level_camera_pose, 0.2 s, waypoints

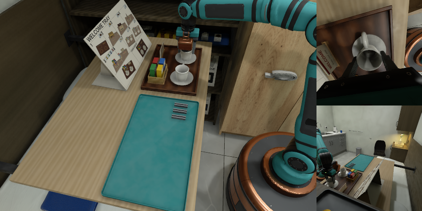R 126 661 984, 0 100 0, 98 0 -20, 64. Camera 727, -3 74 67, 100 4 0
R532665496500600500598500480064

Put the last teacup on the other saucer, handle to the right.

R532665496500600500598500480058
